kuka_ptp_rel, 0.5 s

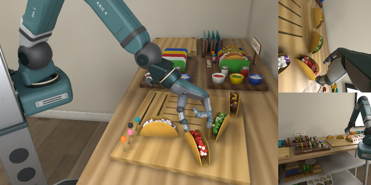R joints 60 28 111 -7 -47, 346 -530 105, -23 -49 -84, 91 -42 0, 30, tips 15 15 124, 15 78 125, 7 43 75. Torso joints 618. Base. Camera -62 -893 495, 47 75 -46, 83 -55 -6

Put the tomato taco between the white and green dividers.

PTP_REL {A1 0.11, A2 0.99, A3 1.10, A4 -3.33, A5 -1.78}
GRIP(30.5)
